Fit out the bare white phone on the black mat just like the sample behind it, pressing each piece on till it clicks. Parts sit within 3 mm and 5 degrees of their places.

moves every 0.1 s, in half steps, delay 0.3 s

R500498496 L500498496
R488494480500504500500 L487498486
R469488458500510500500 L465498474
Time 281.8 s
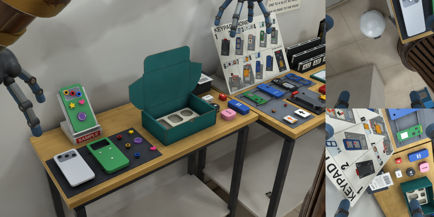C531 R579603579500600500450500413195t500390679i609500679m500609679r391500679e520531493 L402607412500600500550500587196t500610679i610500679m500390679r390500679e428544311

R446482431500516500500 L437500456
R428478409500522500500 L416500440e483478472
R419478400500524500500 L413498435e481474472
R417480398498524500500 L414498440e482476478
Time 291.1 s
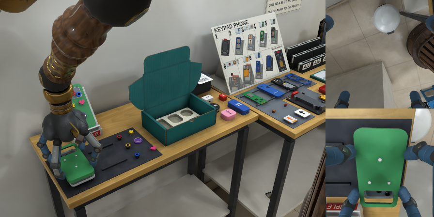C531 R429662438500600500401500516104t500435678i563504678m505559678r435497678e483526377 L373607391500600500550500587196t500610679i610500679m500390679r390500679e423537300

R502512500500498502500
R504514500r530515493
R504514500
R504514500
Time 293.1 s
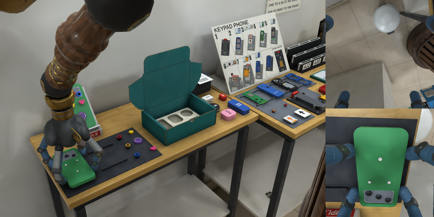C531 R429667438500600500401500514107t500433678i565505678m507560677r434494678e483529379 L372607391500600500550500587196t500610679i610500679m500390679r390500679e423538300

R537450514t500494501i509497501m496512502
R565452528r497502501e499480474
R590468539500500498500m499500500e506494481
R584490536i499500500r500501500
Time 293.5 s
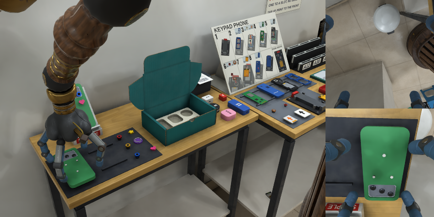C531 R431661439499600500401499514137t500421678i578501679m502577679r422498679e483526377 L373607392500600500550500587196t500610679i610500679m500390679r390500679e423537300

R561508527
R532510516
hold
hold
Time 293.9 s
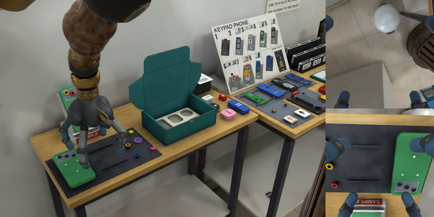C531 R447656447499600500401499514138t500421679i579501679m500578679r421500679e484522371 L373607391500600500550500587196t500610679i610500679m500390679r390500679e423537300

hold
hold
hold
Rt500499500i504499500m500502500r496500500
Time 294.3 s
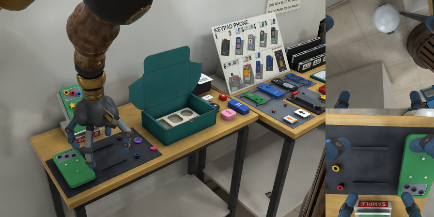C531 R449657448500600500401500514138t500421679i579501679m500578679r421500679e484524372 L372607392500600500550500587196t500610679i610500679m500390679r390500679e423537300

Rt500491502i515499500m500510502r479500500
Rt500484502i542500495m500520501r461500495
Rt500474500i557500483m500526500r447500484
Rt500479498i549500478m500521498r456500480
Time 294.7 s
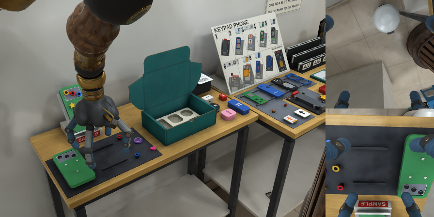C531 R449657448500600500401500514139t500420679i581500679m500579679r419500679e484523372 L373607392500600500550500587196t500610679i610500679m500390679r390500679e423537300

Rt500487498i525500485r473500484
Rt500495499i510500492r487500490
hold
Ri502500498
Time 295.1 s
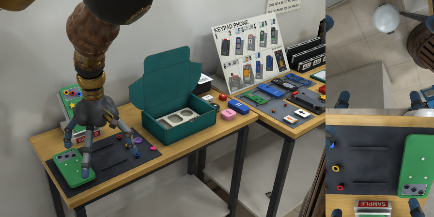C531 R449657448500600500401500514195t500393679i640500663m500607679r363500664e484524372 L373607392500600500550500587196t500610679i610500679m500390679r390500679e423537300

R504498502t500510500m500494500
R505496507500496500500t500513500m500489500
R509496513500494500500t500512500m500488500
R510494517500494500500t500508500m500489500
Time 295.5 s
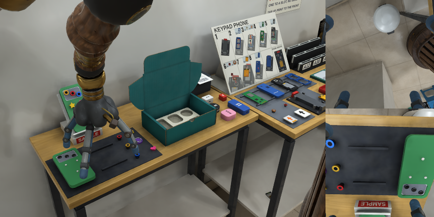C531 R449657448500600500401500514195t500390679i645500658m500609679r354500657e484523372 L373607392500600500550500587196t500610679i610500679m500390679r390500679e423537300

R510494521502492500500t500505500m500489500
R510494521502490500500t500504500m500489500
R512496521500492500500t500505500m500489500
R510496521500492500500t500507500m500488500
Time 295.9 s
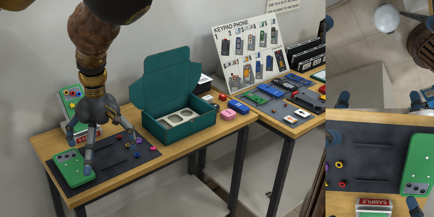C531 R450656451500600500400500509169t500406679i646500657m500594679r354500657e484524373 L373607392500600500550500587196t500610679i610500679m500390679r390500679e423537300

R510498519500490500500t500508500m500488500
R510498519500492500500t500508500m500488500
R512498521502492500500t500508500m500488500e503516512
R510498521502492500500t500508500m500488500e505516513
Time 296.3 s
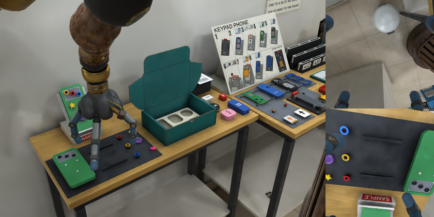C531 R452656455500600501400500502147t500413679i646500657m500580679r354500657e483525375 L373607392500600500550500587196t500610679i610500679m500390679r390500679e423537300

R510500519500492500500t500508500m500488500
R510502519500492500500t500508500m500488500
R512504521500490500500t500509500m500488500
R510502519500490500500t500511500m500488500
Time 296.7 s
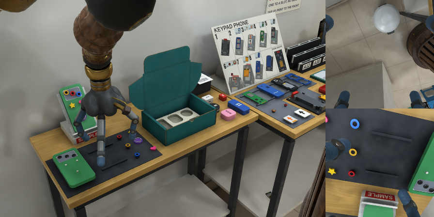C531 R453655460501600502400501496123t500423679i646500657m500565679r354500657e484527377 L373607392500600500550500587196t500610679i610500679m500390679r390500679e423537300

R510502519502492500500t500512500m500488498
R510504519502492500500t500512500m500488493
R510506519500492500500t500513499m500488489
R510506519500492500500t500513500m500489487
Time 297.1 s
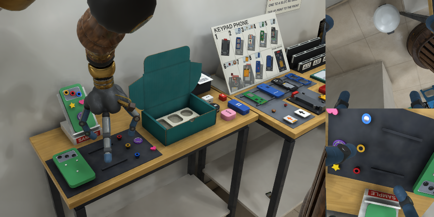C531 R455656464501600502401501488096t500435679i646500657m500551679r354500657e484529380 L373607392500600500550500587196t500610679i610500679m500390679r390500679e423537300

R508508519500492500500t500512495m500488490
R508510519500492500500t500512491m500490495
R510510517502492500500t500511487m500497498
R510510517502490500500t500512489m500496500
